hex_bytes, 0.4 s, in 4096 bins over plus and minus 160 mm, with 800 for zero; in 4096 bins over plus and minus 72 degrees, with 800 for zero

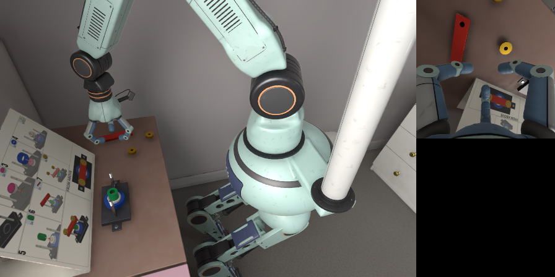R -273 547 594, 0 100 0, 29 0 -96, 48, tips 0 -32 135, 28 16 134, -27 16 133. Base. Camera 610, 4 67 74, 100 -5 0

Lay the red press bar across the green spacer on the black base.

8155868C67F97F9741B6080080F7D37DE7E97EE8187F47FD800800800
